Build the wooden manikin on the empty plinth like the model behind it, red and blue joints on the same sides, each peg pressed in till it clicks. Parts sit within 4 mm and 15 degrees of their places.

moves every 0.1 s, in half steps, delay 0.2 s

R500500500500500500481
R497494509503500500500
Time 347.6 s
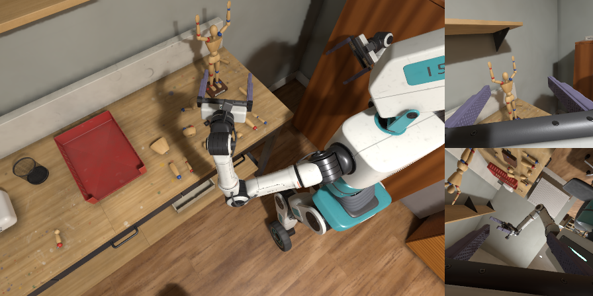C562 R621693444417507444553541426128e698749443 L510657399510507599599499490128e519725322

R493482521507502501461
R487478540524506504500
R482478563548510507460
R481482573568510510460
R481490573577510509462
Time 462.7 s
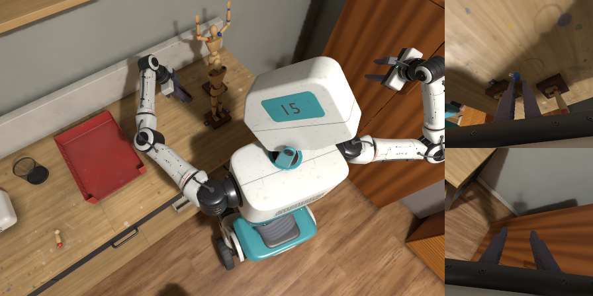C562 R650684433492571570543439566050e688695353 L470733439550586509485498599015e441697361

L527382504520490499500
L530384503524490501500
L531386505527488501500
L533386506530486501500e490462479
L534390505534486502500
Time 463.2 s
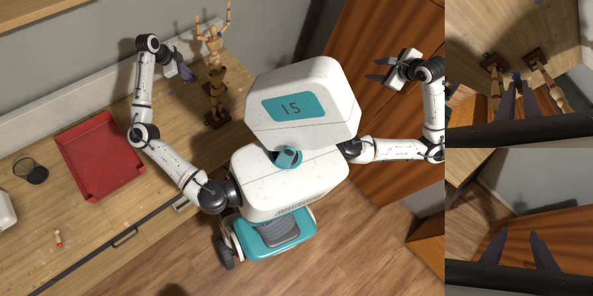C562 R650684433492571570543439566050e688695353 L478700439547584528477481595015e439686358

L535394503537484502500
L540398505540482502500
L541402506544480503500
L543410505545478504500
L543416505548476504500
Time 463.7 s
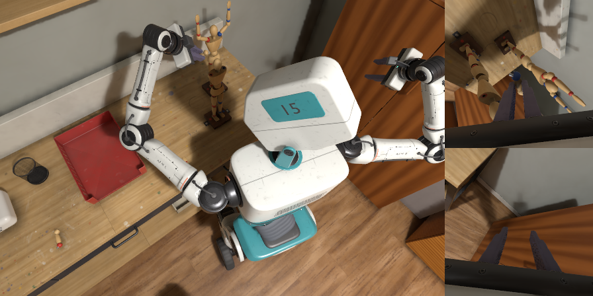C562 R650684433492571570543439566050e688695353 L488671441538569562464449578015e437678353

L543428505552474506500
L545440504554474507500
L548454502554472507500
L548470502554470507500
L547492500555470508500
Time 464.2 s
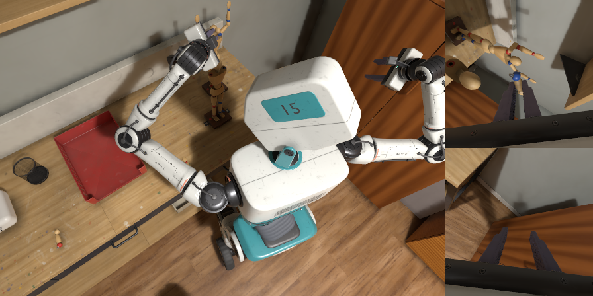C562 R650684433492571570543439566050e688695353 L500651442515531594454418535015e437675352

L545514496555470508500
L539546491550472506500
L534572485541476503500e548542560
L518584481526486502500e529542536
L501582482
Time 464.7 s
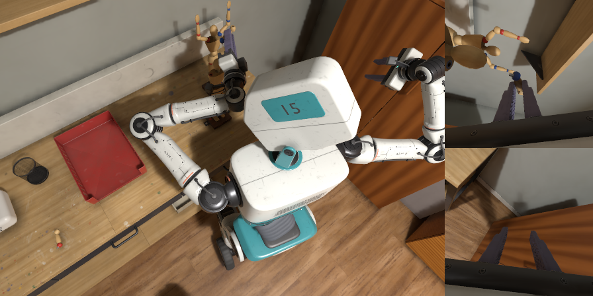C562 R650684433492571570543439566050e688695353 L512656440488484598458412480015e448682367

L491564486
L491540492
L496518496
hold
hold
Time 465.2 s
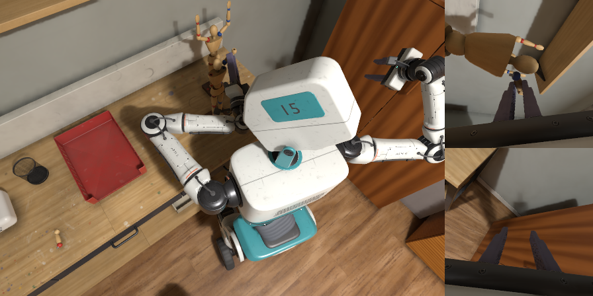C562 R650684433492571570543439566050e688696353 L513673436484476596459413472015e448690368

hold
L499504501500498500500
L497510503
L497510503
L499508501
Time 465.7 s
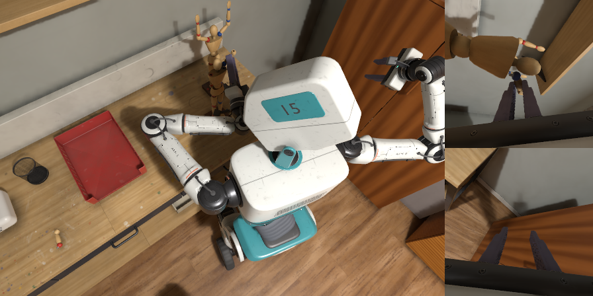C562 R650684433492571570543439566050e688696353 L512674436483477596459413472015e448691368

L500508500
L500508500
L500506500
hold
hold
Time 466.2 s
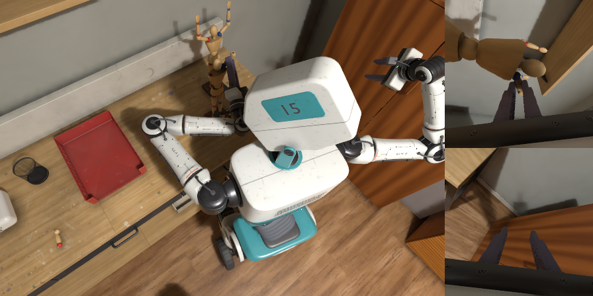C562 R650684433492571570543439566050e688696353 L512676437484476596459413472015e448692368

hold
L499512499
L499522499e500510500
L499526499500498500500e500510503
L494534500e501510501
L493534502
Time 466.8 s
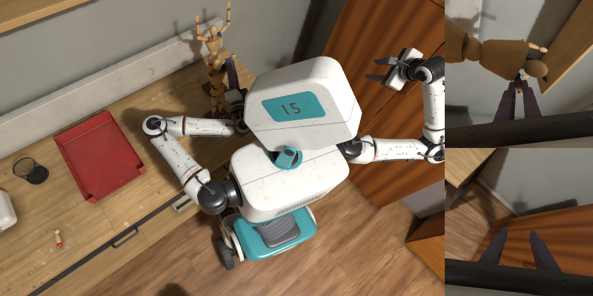C562 R650684433492571570543439566050e688695353 L512677436484474595460414469015e448693368

L493532502
L493520502
L494508503
L497500500
L500496500
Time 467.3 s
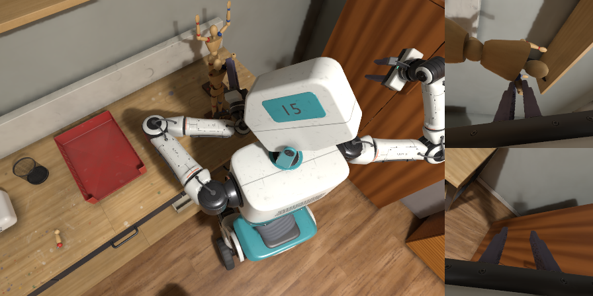C562 R650684433492571570543439566050e688696353 L512677436483474595460414469015e448693368

L500494500
hold
L501494499
hold
L501494499501502501515
L501498499
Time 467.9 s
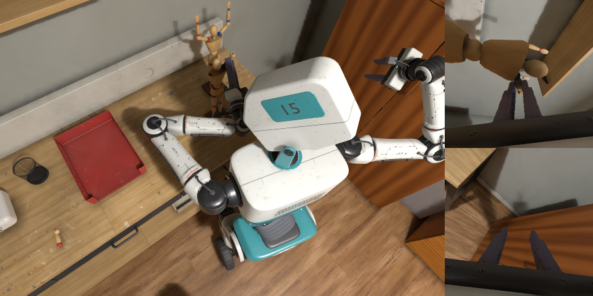C562 R650684433492571570543439566050e688696354 L512677437482477596459413471015e449692368

L503500500501500501500
hold
hold
hold
hold
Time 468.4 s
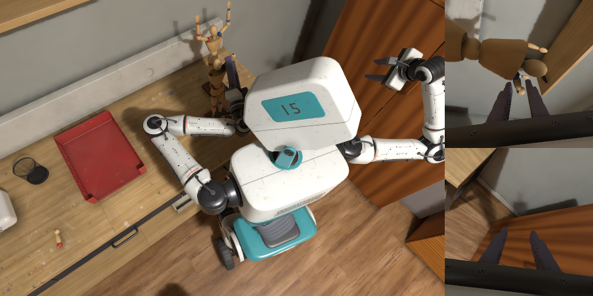C562 R650684433492571570543439566050e688696353 L512677436483476595459414471030e449692368

hold
hold
L501502487
L505502472
L506500464e509494505
L508494469501502496500
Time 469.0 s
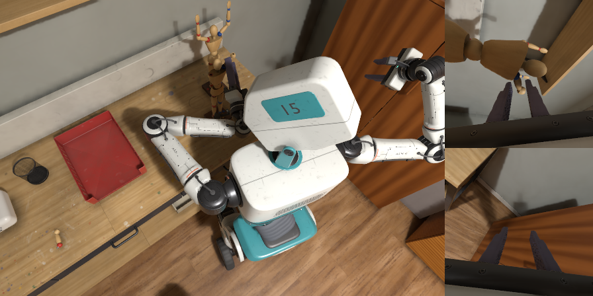C562 R650684433492571570543439566050e688696353 L513678433483476596459413471030e449693368

L512460481505506480500
L516422498509512459500
L515398528511518447500e513496510
L508390555514520444500e510490507
L502398562514518450500
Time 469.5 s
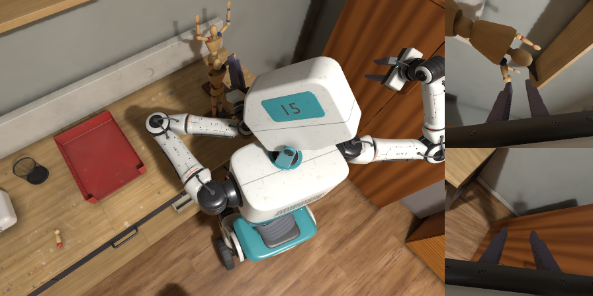C562 R650684433492571570543439566050e688695353 L516663432485475596436429471030e452692371

L500414555510516457500
L501442540508512469500
L502464524507506481500
L500484511504502493500
hold
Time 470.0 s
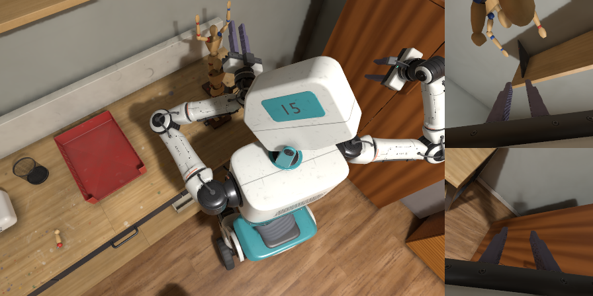C562 R650684433492571570543439566050e688695353 L516643444487472595412459476030e456691374

L500500500
hold
B500500501
B500500508
B500500520
R499500501 L497500500 B500500534
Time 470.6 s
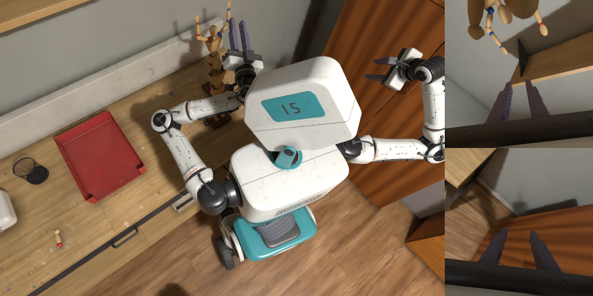C562 R649684434492571570543439567050e687695354 L515642444486471595412459475030e456691373

B500500548
R497500500 L497500500 B500500558
R497500500 B500500566
L499500499 B500500570
R499500501 L499500499 B500500572
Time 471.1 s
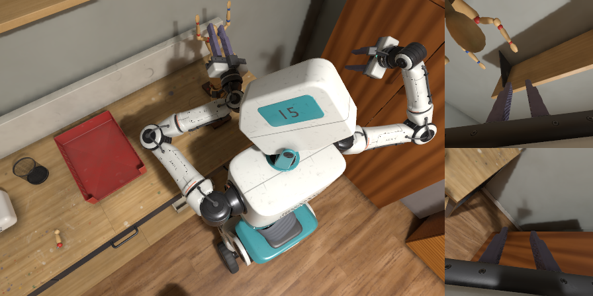C562 R625684449479571567529439574050e678695378 L492642434468471590419459459030e447691352

B500500570
B500500566
B500500558
B500500548
R503500500 L501500501 B500500536
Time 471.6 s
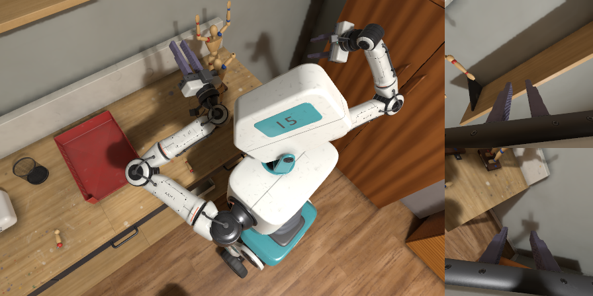C562 R589684462462571559509439579050e659695407 L465642413446471579432459439030e442691323

B500500522
R503500500 L503500503
R504500498
hold
hold
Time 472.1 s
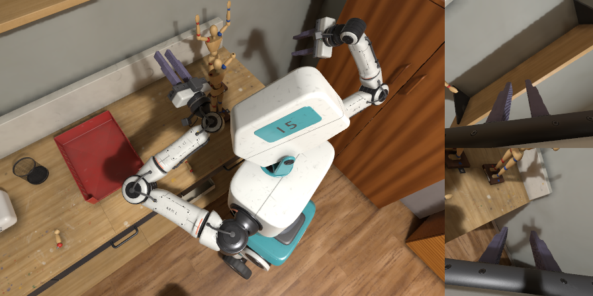C562 R580684464458571557504439579050e653695414 L458642406441472575436459434030e443691315

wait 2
L499500499500500500503
L490504488499500499500
L475512471496500496506
L456530450491502489500
L440546432487502482503e468522417
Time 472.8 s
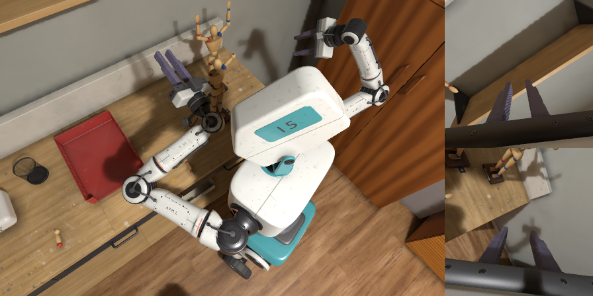C562 R580684464458571557504439579050e653695413 L457643404440473576436459435036e441692311

L433556422482502478500e471524400
L431558421481502476503e477526393
L432562424481500476500e486524390
L432564424481500474500
L433564422481500474500
